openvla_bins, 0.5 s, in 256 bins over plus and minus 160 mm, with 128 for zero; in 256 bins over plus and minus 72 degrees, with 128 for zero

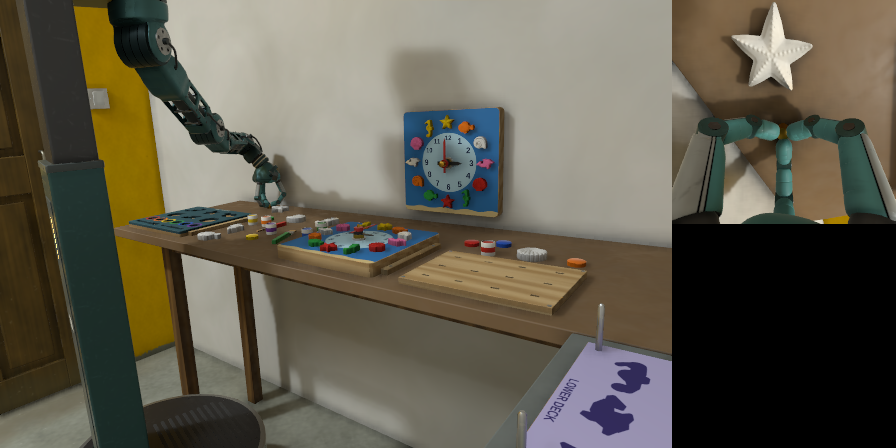R -243 -61 1767, 6 97 22, -100 5 4, 11, tips 0 -15 136, 11 6 136, -12 7 136. Base. Camera 325, -6 -97 -22

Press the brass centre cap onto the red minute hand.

126 97 120 128 128 128 0 128 128 128 128 128 128 128 128 128 128 128 128
